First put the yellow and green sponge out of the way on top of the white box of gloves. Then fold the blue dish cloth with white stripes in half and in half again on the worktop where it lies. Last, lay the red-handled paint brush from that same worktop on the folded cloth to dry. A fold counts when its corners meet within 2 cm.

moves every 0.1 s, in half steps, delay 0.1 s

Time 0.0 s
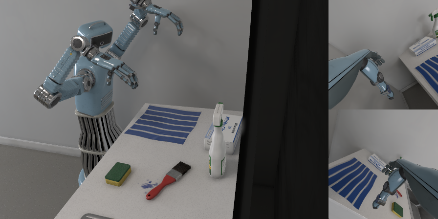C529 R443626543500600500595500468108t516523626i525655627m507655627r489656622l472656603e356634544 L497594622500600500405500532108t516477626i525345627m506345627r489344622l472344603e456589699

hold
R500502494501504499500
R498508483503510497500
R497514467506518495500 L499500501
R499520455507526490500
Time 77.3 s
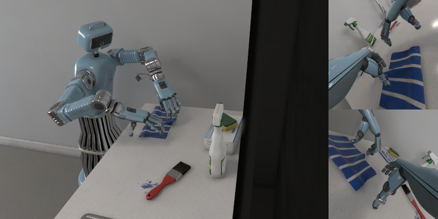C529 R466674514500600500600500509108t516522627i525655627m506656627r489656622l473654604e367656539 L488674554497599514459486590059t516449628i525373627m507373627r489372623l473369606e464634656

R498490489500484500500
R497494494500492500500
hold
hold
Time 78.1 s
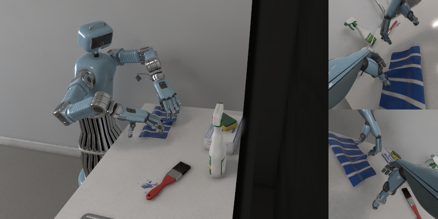C529 R465673512500600500598500519108t516522627i525655627m506656627r489656622l473654604e373656539 L488674554497599514459486590059t516449628i525373627m507373627r489372623l473369606e464634656

hold
hold
hold
hold
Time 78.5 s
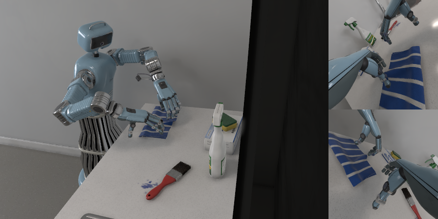C529 R465673512500600500598500519108t516522627i525655627m506656627r489656622l473654604e373656539 L488674554497599514459486590059t516449628i525373627m507373627r489372623l473369606e464634656

hold
hold
hold
hold
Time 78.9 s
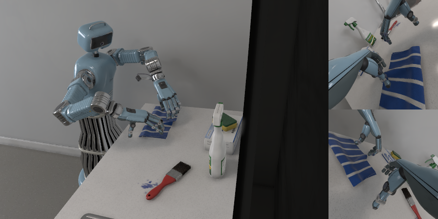C529 R465673512500600500598500519108t516522627i525655627m506656627r489656622l473654604e373656539 L488674554497599514459486590059t516449628i525373627m507373627r489372623l473369606e464634656

hold
hold
hold
hold
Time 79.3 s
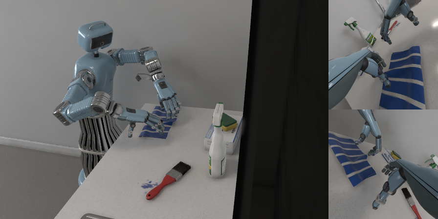C529 R465673512500600500598500519108t516522627i525655627m506656627r489656622l473654604e373656539 L488674554497599514459486590059t516449628i525373627m507373627r489372623l473369606e464634656

hold
hold
hold
hold
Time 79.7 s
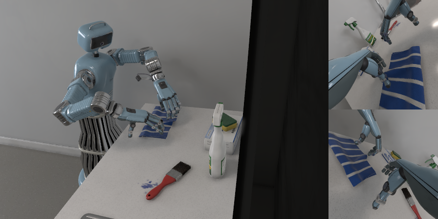C529 R465673512500600500598500519108t516522627i525655627m506656627r489656622l473654604e373656539 L488674554497599514459486590059t516449628i525373627m507373627r489372623l473369606e464634656

hold
hold
hold
hold
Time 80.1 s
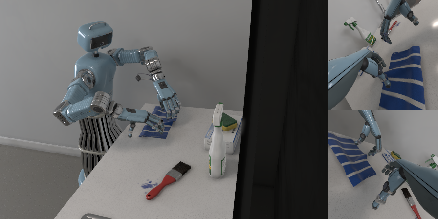C529 R465673512500600500598500519108t516522627i525655627m506656627r489656622l473654604e373656539 L488674554497599514459486590059t516449628i525373627m507373627r489372623l473369606e464634656

hold
hold
hold
hold
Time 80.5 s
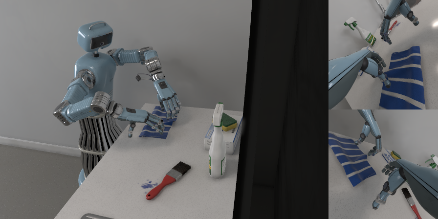C529 R465673512500600500598500519108t516522627i525655627m506656627r489656622l473654604e373656539 L488674554497599514459486590059t516449628i525373627m507373627r489372623l473369606e464634656

hold
hold
hold
hold
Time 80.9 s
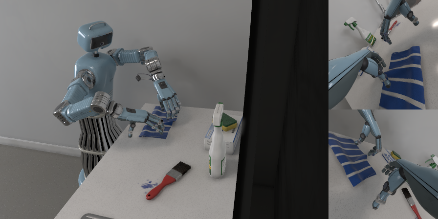C529 R465673512500600500598500519108t516522627i525655627m506656627r489656622l473654604e373656539 L488674554497599514459486590059t516449628i525373627m507373627r489372623l473369606e464634656

hold
hold
hold
hold
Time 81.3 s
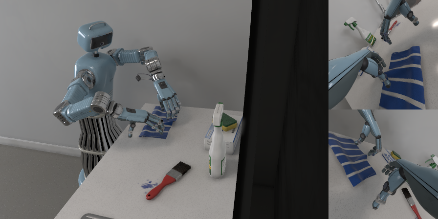C529 R465673512500600500598500519108t516522627i525655627m506656627r489656622l473654604e373656539 L488674554497599514459486590059t516449628i525373627m507373627r489372623l473369606e464634656

hold
hold
hold
hold
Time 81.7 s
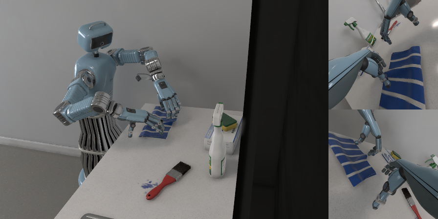C529 R465673512500600500598500519108t516522627i525655627m506656627r489656622l473654604e373656539 L488674554497599514459486590059t516449628i525373627m507373627r489372623l473369606e464634656

hold
hold
hold
hold
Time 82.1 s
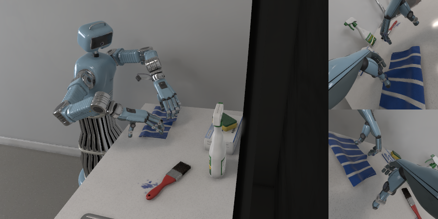C529 R465673512500600500598500519108t516522627i525655627m506656627r489656622l473654604e373656539 L488674554497599514459486590059t516449628i525373627m507373627r489372623l473369606e464634656

hold
hold
hold
hold
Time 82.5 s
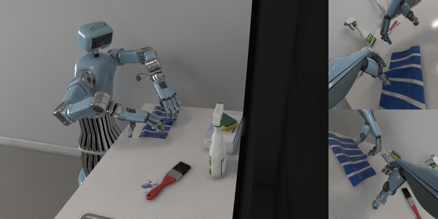C529 R465673512500600500598500519108t516522627i525655627m506656627r489656622l473654604e373656539 L488674554497599514459486590059t516449628i525373627m507373627r489372623l473369606e464634656

hold
hold
hold
hold
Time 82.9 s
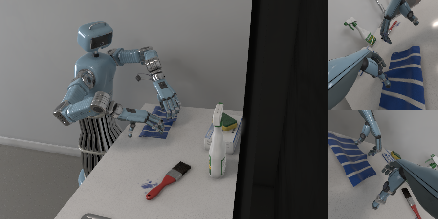C529 R465673512500600500598500519108t516522627i525655627m506656627r489656622l473654604e373656539 L488674554497599514459486590059t516449628i525373627m507373627r489372623l473369606e464634656

hold
hold
hold
hold
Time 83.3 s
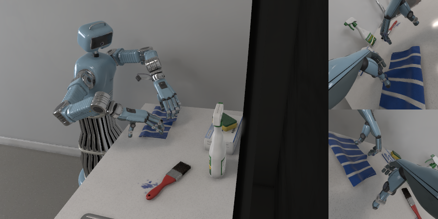C529 R465673512500600500598500519108t516522627i525655627m506656627r489656622l473654604e373656539 L488674554497599514459486590059t516449628i525373627m507373627r489372623l473369606e464634656

hold
hold
hold
hold
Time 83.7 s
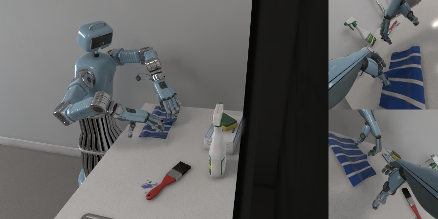C529 R465673512500600500598500519108t516522627i525655627m506656627r489656622l473654604e373656539 L488674554497599514459486590059t516449628i525373627m507373627r489372623l473369606e464634656

hold
hold
hold
hold
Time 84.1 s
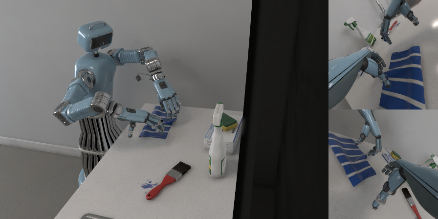C529 R465673512500600500598500519108t516522627i525655627m506656627r489656622l473654604e373656539 L488674554497599514459486590059t516449628i525373627m507373627r489372623l473369606e464634656

hold
hold
hold
hold
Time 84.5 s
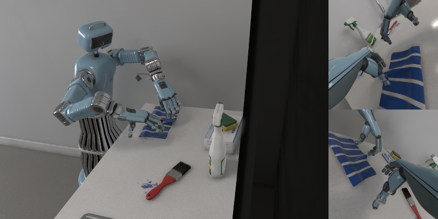C529 R465673512500600500598500519108t516522627i525655627m506656627r489656622l473654604e373656539 L488674554497599514459486590059t516449628i525373627m507373627r489372623l473369606e464634656

hold
hold
hold
hold
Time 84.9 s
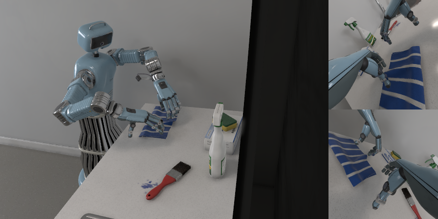C529 R465673512500600500598500519108t516522627i525655627m506656627r489656622l473654604e373656539 L488674554497599514459486590059t516449628i525373627m507373627r489372623l473369606e464634656

hold
hold
hold
hold
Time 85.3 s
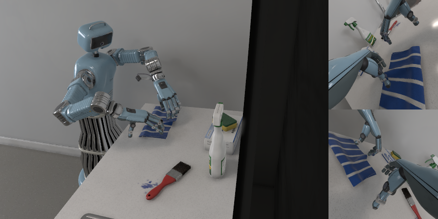C529 R465673512500600500598500519108t516522627i525655627m506656627r489656622l473654604e373656539 L488674554497599514459486590059t516449628i525373627m507373627r489372623l473369606e464634656

hold
hold
hold
hold
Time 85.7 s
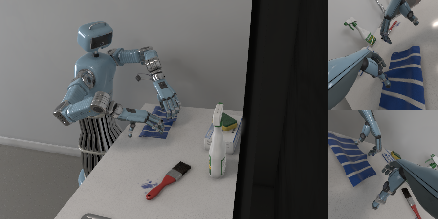C529 R465673512500600500598500519108t516522627i525655627m506656627r489656622l473654604e373656539 L488674554497599514459486590059t516449628i525373627m507373627r489372623l473369606e464634656

hold
hold
hold
hold
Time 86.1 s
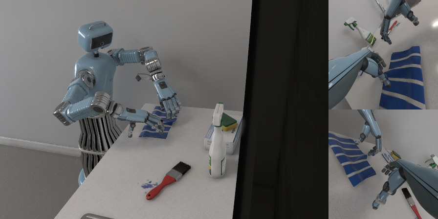C529 R465673512500600500598500519108t516522627i525655627m506656627r489656622l473654604e373656539 L488674554497599514459486590059t516449628i525373627m507373627r489372623l473369606e464634656

hold
hold
R504488513500492500500t500504501i500494500m500494500r500494500l500496502 L495482510500498500500e502484511
R508476526500484500500t500521501i500488500m500488500r500488500l500489502 L492462518499494499500e507470519
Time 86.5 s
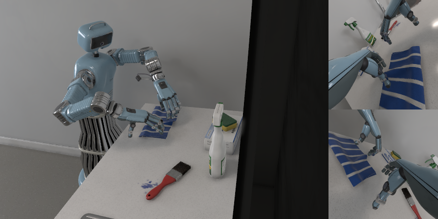C529 R465673512500600500598500520108t516522627i525655627m506656627r489656622l473654604e373656539 L488674554497599514459486590059t516449628i525373627m507373627r489372623l473369606e464634656

R512462541499476499500i500488500m500488500r500488500l500488501 L488438531499490499500e508456529
R515458551500470500500t500507499i500488500m500488500r500488500l499491498 L485422539497488500500e509448536
R518462557500464500500t500504499i500488500m500488500r500488500l499492497 L483414546497486500500
R520468559500464500500t500502500i500488500m500488500r500488500l499490499 L479414553497484500500
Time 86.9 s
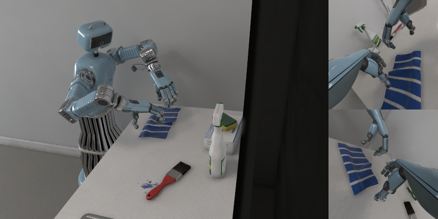C529 R468665521500600500592500539084t516539628i525639627m506640627r489641622l473640607e380654539 L485660561497599512452488587059t516449628i525373627m507373627r489372623l473369606e466625662

R518476560500464500500i500495500m500489500r500490500l500496500 L474418560497480500500
R517482559500464500500t500506499i500495500m500495500r500495500l500496500 L471424568497478500500
R518490557500464500500t500507500i500496500m500496500r500497500 L468434577497474497500
R519496559500462500500t500501500i500498500m501500500 L466446584497472497500
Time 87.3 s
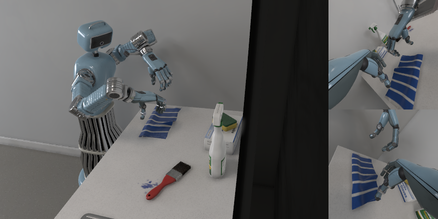C529 R472660534500600500578500563070t516543628i525630627m506629627r489629622l472632606e392652541 L480643574497600508439492579059t516449628i525373627m507373627r489372623l473369606e467614673

R518502560500462500500t500506501i500495501m500496500 L463458589496472498500e494450561
R518504560500464500500t500504500i500499500m500499500 L463468592496470498500
R518508560500464500500 L460480595499468499500
R518516557501464501500t500503499m500501500e542496518 L459490596499468499500
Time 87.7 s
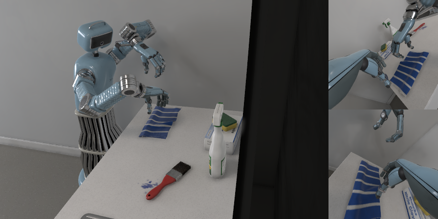C529 R477661547500600500557500582061t516549628i525626628m506626627r489628622l472631606e403652545 L472635593498600503423497563059t516449628i525373627m507373627r489372623l473369606e466603686

R518522554501466501500t500503500i500497500m500499500e535494517 L462496594497468497500
R517524553500468500500t500501500i500501500m500501500e529498516 L463498587497472497500
R512522541501474499500i500501500e522498512 L470498567499478499500
R509518527501482499500 L480500546500484500500
